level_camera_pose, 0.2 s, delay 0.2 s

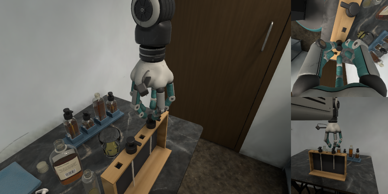R 14 273 371, -1 100 0, -40 0 92, 33, tips 0 -24 147, 23 -8 146, 15 20 146, -15 20 146, -24 -8 146. Base. Camera 518, 0 53 85, 100 0 0
R504568343499600500460500592033t500500500i500500500m500500500r500500500l500500500 B500500500

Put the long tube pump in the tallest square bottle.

R504572343499600500460500592034i501500500l501500500
